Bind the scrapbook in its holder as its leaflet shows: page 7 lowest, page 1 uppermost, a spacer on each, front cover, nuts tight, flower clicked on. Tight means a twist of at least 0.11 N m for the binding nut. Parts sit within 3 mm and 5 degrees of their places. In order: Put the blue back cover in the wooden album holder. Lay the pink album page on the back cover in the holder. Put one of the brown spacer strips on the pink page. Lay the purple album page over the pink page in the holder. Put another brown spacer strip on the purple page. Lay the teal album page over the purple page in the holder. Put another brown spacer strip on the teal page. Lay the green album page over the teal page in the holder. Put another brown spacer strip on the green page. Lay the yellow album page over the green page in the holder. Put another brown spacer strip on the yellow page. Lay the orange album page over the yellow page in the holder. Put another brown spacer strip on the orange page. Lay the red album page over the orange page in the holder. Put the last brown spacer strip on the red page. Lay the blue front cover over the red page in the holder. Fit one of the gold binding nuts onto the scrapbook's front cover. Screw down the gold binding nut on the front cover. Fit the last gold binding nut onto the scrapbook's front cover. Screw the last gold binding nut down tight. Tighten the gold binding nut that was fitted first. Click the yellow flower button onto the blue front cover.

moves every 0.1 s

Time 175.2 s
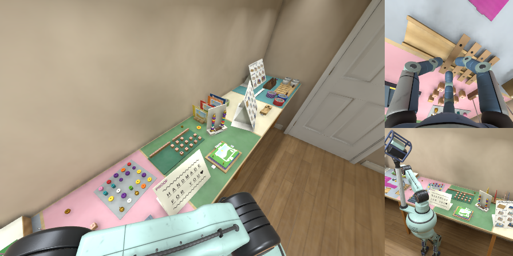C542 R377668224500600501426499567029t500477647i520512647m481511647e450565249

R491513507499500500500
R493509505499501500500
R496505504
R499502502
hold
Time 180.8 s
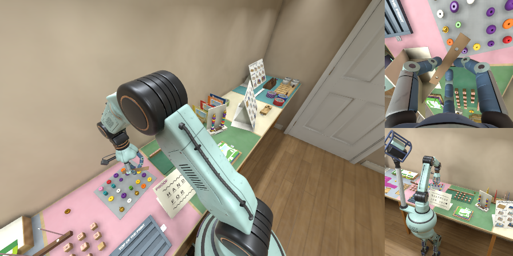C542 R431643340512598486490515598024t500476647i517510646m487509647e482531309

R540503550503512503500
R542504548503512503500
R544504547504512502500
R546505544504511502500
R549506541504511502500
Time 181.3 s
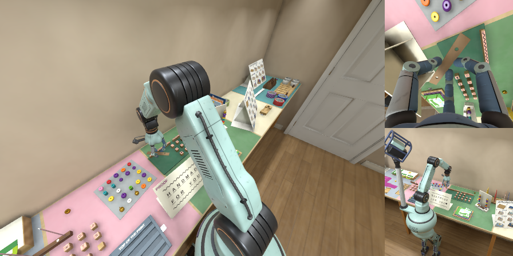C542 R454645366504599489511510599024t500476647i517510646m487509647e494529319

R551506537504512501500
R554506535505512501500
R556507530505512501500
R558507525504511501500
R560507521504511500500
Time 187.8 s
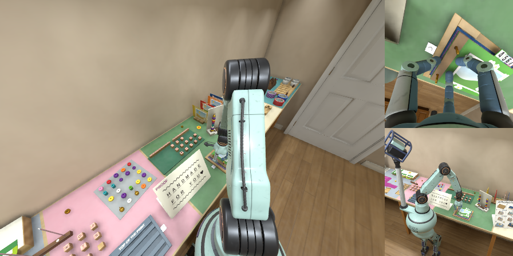C542 R542671371500600498567501574032t500473647i521512646m481512646e532531336

R498476502i502501501
R494469508
R488466517501499501500
R481466527
R475467535500500501500
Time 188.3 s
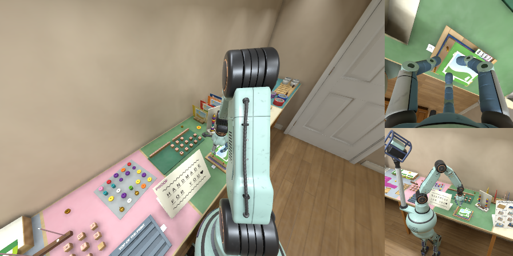C542 R537655379500600500567500574036t500474647i522513647m477513646e529524327

R471470539500500502500
R467471540
R466473539500499501500
R465474539499499501500
R463477539499500500500
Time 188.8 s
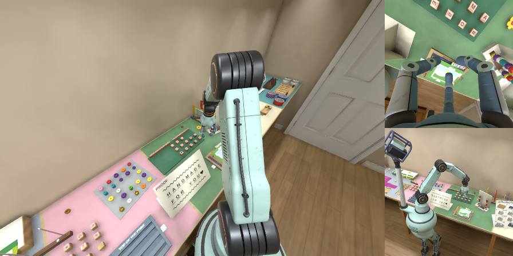C542 R519640400498600499566502575036t500474647i522513647m477513646e523527330

R461480540
R460482539499500499500
R458483538
R458484535501501500500
R459483531502501500500
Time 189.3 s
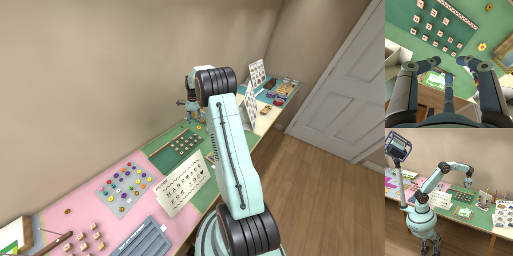C542 R497630420500600497567502574037t500474647i522513647m477513646e514539341

R466485523
R476488515502500500500
R486493508
R494496503
hold
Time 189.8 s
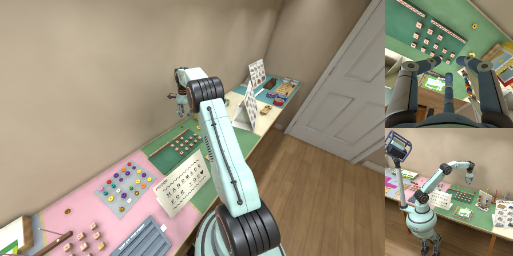C542 R486624428501600499567500574037t500474647i522513647m477513646e509547346

hold
hold
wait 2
B500497500
B500493500
R501501501 B500488500
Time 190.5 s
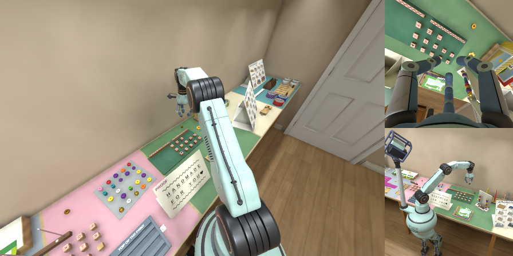C542 R486624428501600500567500574037t500474647i522513647m477513646e510546346

B500483500
B500478500
B500475500
B500472500
B500469499
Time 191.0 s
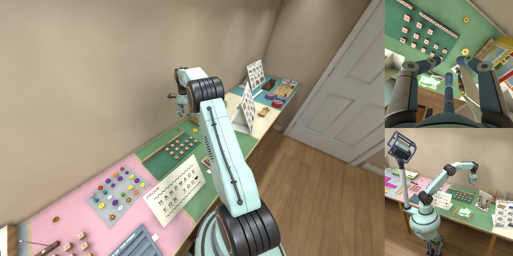C542 R486624428501600500567500574037t500474647i522513647m477513646e510547347

B500466499
B500464500
B500463500
B500462500
B500463500
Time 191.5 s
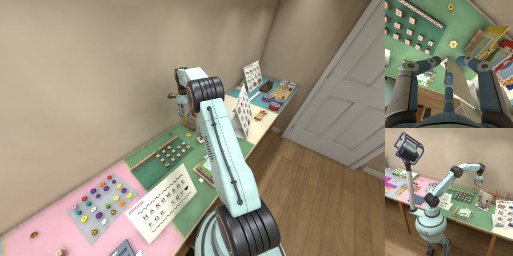C542 R486624428501600500567500574037t500474647i522513647m477513646e509547346

B500465500
B500466499
B500468499
B500471500
B501474500
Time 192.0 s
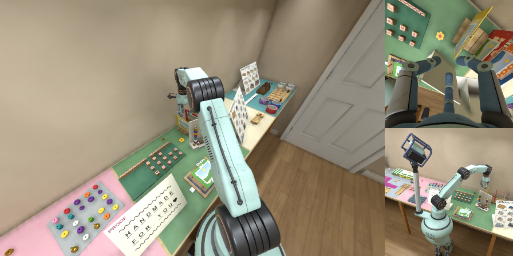C542 R486624428500600500567500574037t500474647i522513647m477513646e509547346

B501478500
B500482500
B500486500
B500491500
hold
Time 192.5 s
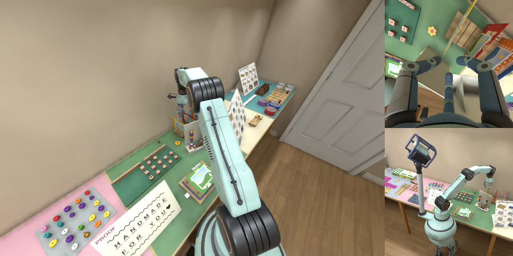C542 R486624428500600500567500574037t500474647i522513647m477513646e509547346

hold
hold
hold
hold
R501500500t500505500i495498500m503498500
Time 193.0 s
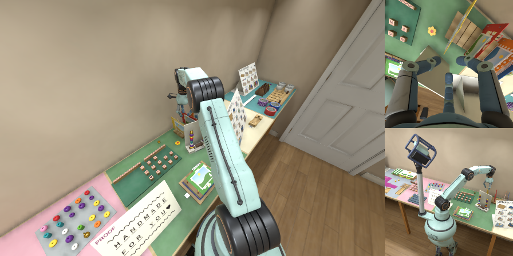C542 R486624428500600500567500574037t500474647i522513647m477513646e509547346

R501501499500499500500m504498500
R502506499t500505500i495497500m504498500
R503514499500499500500t500505500i496497500m504498500
R502525501t500504500m504498500
R501533503500501500500t500503500m504498500
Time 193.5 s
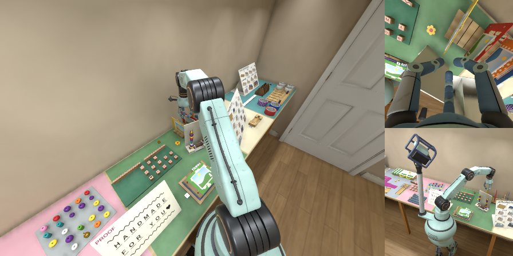C542 R487628428500600500566500575024t500481647i516509647m482511646e509548347

R499529503t500503499i496498498m502498499
R499520501t500501500i499500500m501499500
R499510500501501501500
R500503500
R501500500500500500500
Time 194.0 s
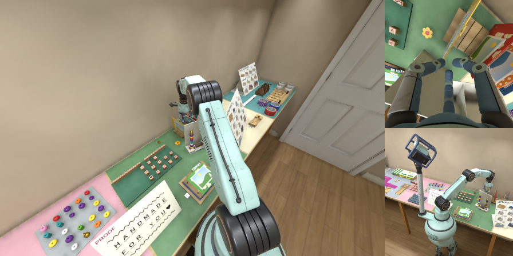C542 R487640428500600500568500574019t500483647i515509647m485509646e509551348

hold
hold
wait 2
R499499499
hold
hold
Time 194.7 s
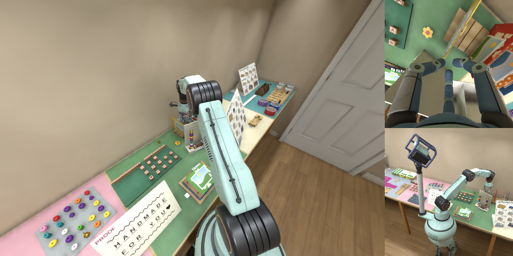C542 R486639428500600500567500574019t500483647i515509647m485509646e508551348

hold
R499505499501500499500
R498510497502500498500
R497515496503500497500
R497518497504500497500
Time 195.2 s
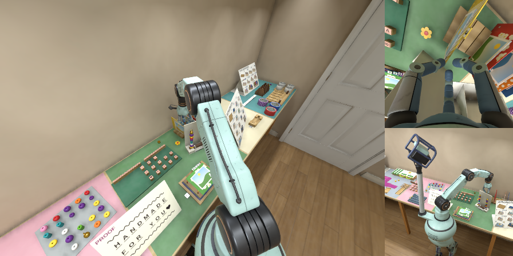C542 R486644427503600503567495574019t500483647i515509647m485509646e507550348

R498520498
R499520499501500499500
R500519500
R501517501
R501512501
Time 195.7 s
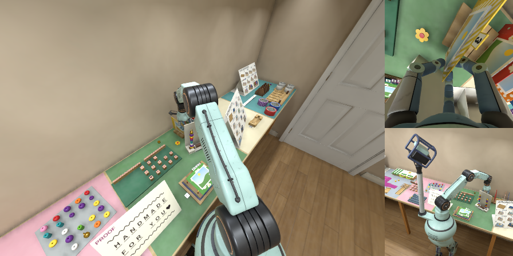C542 R486654427505600505567493574019t500483647i515509647m485509646e506553349

R501508500
R500504500
hold
R500500500
hold
Rt500505500i495497500m504498500
hold
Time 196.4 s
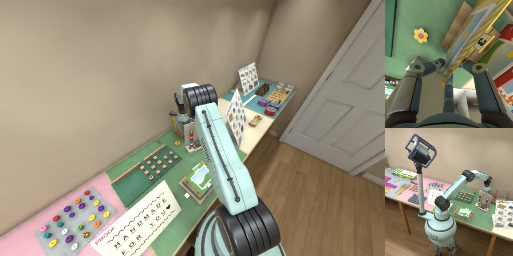C542 R486656427505600505567493574017t500484647i514508647m485509646e505554350

Rt500505500i495497500m504498500
Rt500505500i495497499m504497500
Rt500501500i494496499m504497500
Rt500500499m500499500
Ri494496499
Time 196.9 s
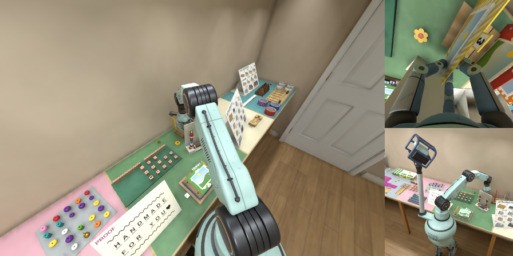C542 R486656427505600505567493574007t500488648i508506648m490506647e505554350

Rt500506498i498498498m503498498
Ri498498497
hold
hold
R500495500
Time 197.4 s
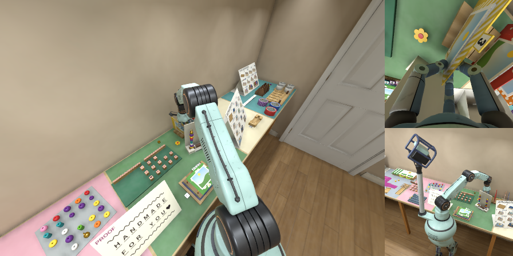C542 R486656427505600505567493574005t500489647i506506646m491507646e505554350

R500488500
R500476500i499496499
R500464501
R498452502
R497444503
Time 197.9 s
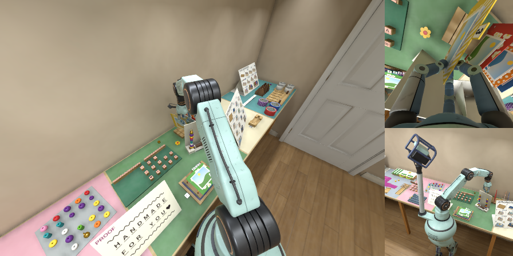C542 R485637428505600505567493574005t500489647i507506646m491506646e507548346

R495439504
R495438505
R499441505500500502500
R508444504500499505500
R523453501501496509500
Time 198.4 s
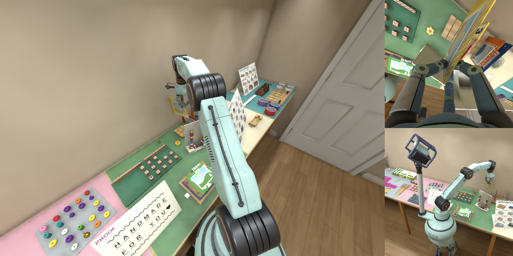C542 R486605430499600506566496575005t500489647i507506646m491506646e509543343

R537459499504492514500
R542466496508486518500
R542469494511481521500
R537473494512479524500
R532476496513479527500
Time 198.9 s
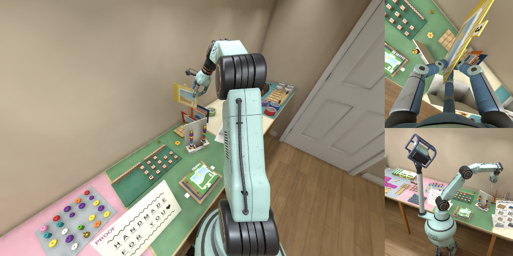C542 R505588428459590516541503591005t500489647i507506646m492506646e527528332

R528478497513482530500i498497499m500497500
R524479496512486533500
R522481494511491537500
R522484492510496538500t500504498m502498499
R522488489510499538500
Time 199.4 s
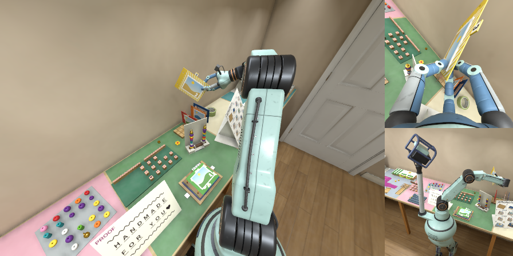C542 R517576425412542521523501597004t500489647i506506647m492506646e544528332

R522492488509500536500
R519497489507500528500
R514499491505500519500
R507501495502499509500
R501501498
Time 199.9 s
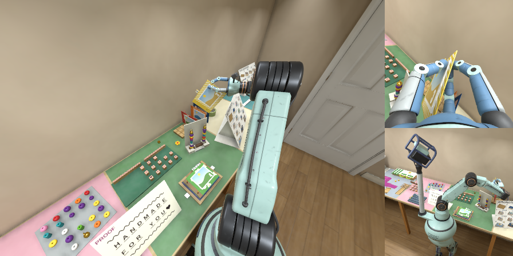C542 R524573421403506524524500597004t500489647i506506647m492506646e552532334

R499501500500500501500
hold
hold
hold
hold
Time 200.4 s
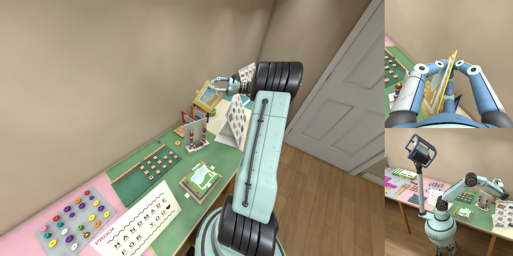C542 R524573421403505524524500597004t500489647i506506647m492506646e552532335

hold
R499501500
hold
hold
hold
Rt500508496i495494496m505495496
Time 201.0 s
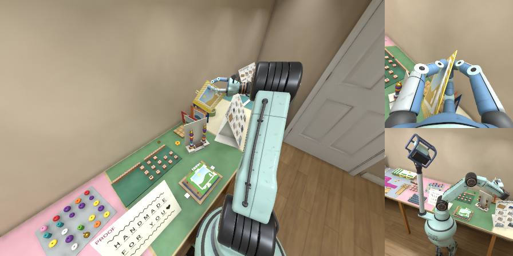C542 R524574421403505524524500597004t500489647i506506647m492506646e552532335

R501500498499499500500t500513494i489490492m512491492
R502500492496499501500t500517491i483487487m517488488
R503500484493499502500
R505506471486498503500
R506514460479497505500i485488488m515489489
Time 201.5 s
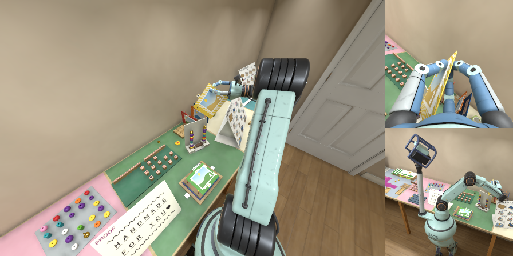C542 R526575411402505521522516596001t500490647i505505646m494505645e552529332

R504526458475497505500
R502537460473497504500
R500545465474498503500
R499549467475499503500
R497550469476500503500
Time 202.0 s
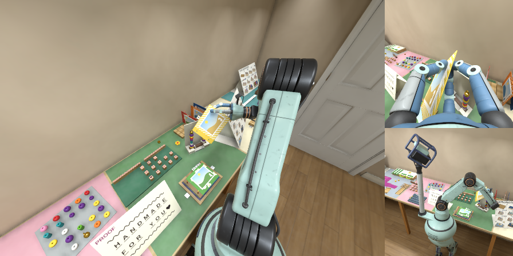C542 R526597391402506517517560578001t500490647i505505646m494505645e555529330

R496551470477500502500
R496551470478500501500
R496551470479501501500
R495550470480502502500
R495549470481502502500
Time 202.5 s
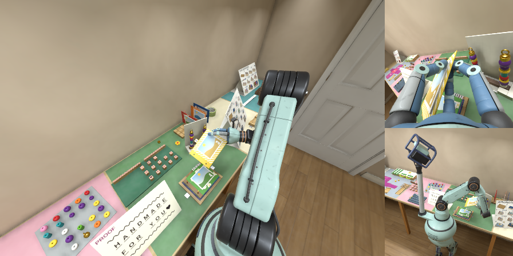C542 R523624374402508517515586548001t500490647i505505646m494505645e561538338

R495549469481503501500
R495548471483503501500
R495545476487503501500
R497539483491502500500
R498528491495501499500
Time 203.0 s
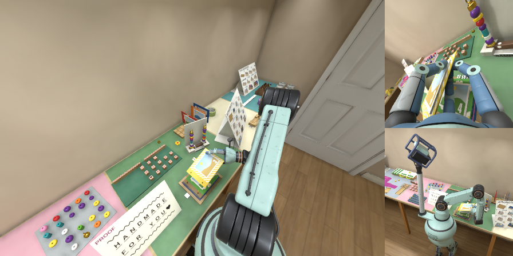C542 R521646362402510520515595526001t500490647i505505646m494505645e570554346

R499518497498500499500
R499509499
hold
Ri484489488m516489489
hold
hold
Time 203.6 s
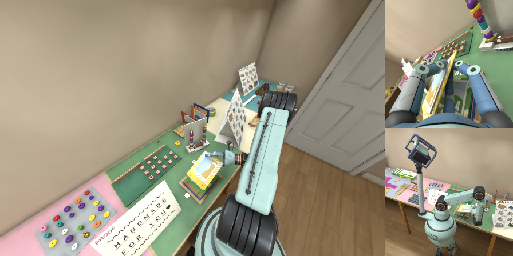C542 R521651362403511520515596524001t500490647i505505646m494505645e571558348

hold
R501500501
R501499501
hold
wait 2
R497502496499500501500
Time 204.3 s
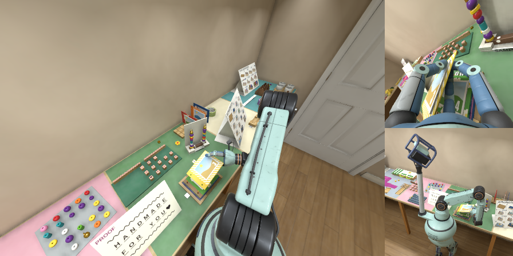C542 R521651362403511520515596524001t500490647i505505646m494505645e571558348

R493504492
R490507489498501501500
R489509488
R492508491499500500500
R496506495499500500500
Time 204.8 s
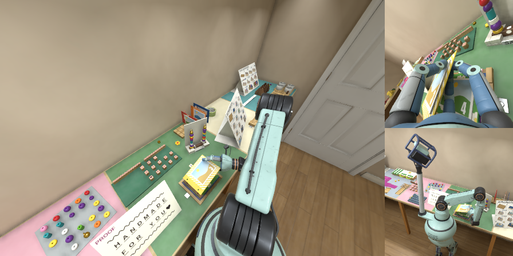C542 R517655357403510520514597522001t500490647i505505646m494505645e571562350

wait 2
R500500500
hold
R500501500
R500503500
R500505501
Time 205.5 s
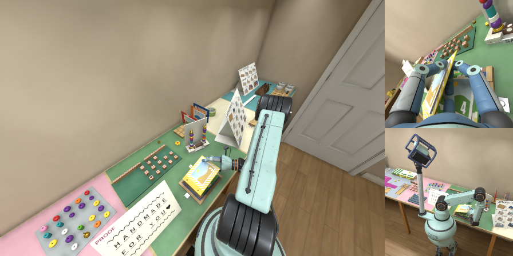C542 R516656356403510520514597522001t500490647i505505646m494505645e571563350

R500505501
R500506500
R500508499
R500510500
R500510500
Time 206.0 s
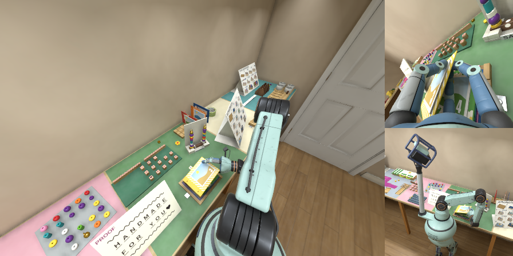C542 R516660357403510520514597522001t500490647i505505646m494505645e572567352

R500510500i484488488
hold
hold
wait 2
R499500499
R499500500
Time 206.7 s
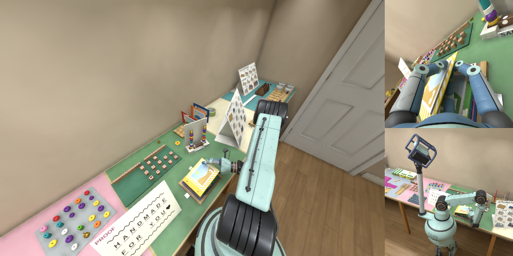C542 R517662357403510520514597521001t500490647i505505646m494505645e573570352

R499500501
hold
R500500501
hold
hold
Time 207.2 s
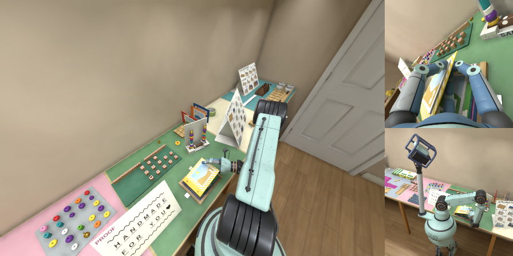C542 R517662357403510520514597521001t500490647i505505646m494505645e572570353

hold
R501500500499499497500t500515492i486489489m514491490
R502501501497497494500t500507497i493495496m507496496
R503501501495495491500t500499500i501500500m499500500
R504501501494493487500t500497500i502501500m498501500
R505501501495489484500t500496500i504502500m497502500
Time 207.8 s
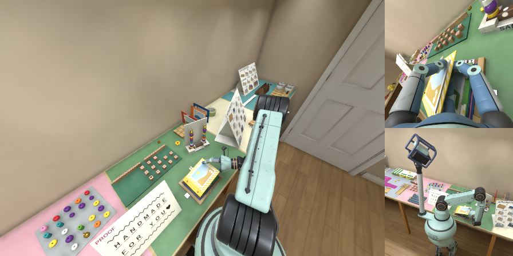C542 R518663357403521514523596518005t500488648i506506646m492506646e569562351

R505502501495483482500t500490499i511505500m490505500
R507504501496477479500t500490499i512505500m488506500
R508505501497472477500t500494499i509503500m491504500
R508506502499470478500t500499500m496501501
R507506501500472481500t500501500i502500501m500499501
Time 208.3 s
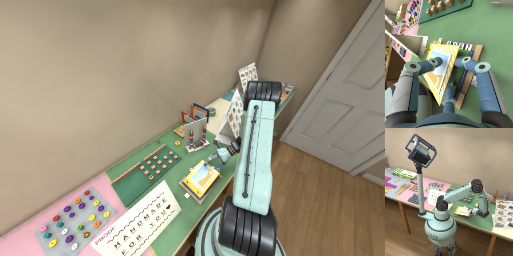C542 R522667356423557472550581529029t500477647i518511646m480512646e554549349

R506506499500475485500
R505505498501478490500
R505504500501482494500
R505503502501487496500
R506500504500493497500
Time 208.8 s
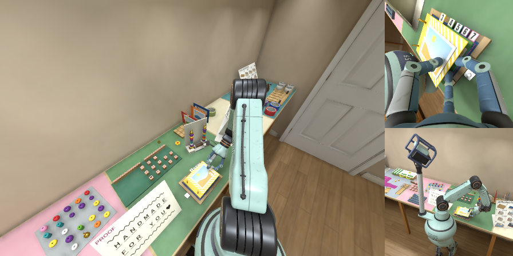C542 R526670356449570449549572550028t500478647i519511647m481511647e544549350

R506497505500497499500
R505490505
R503484503
R502481502
R501480501
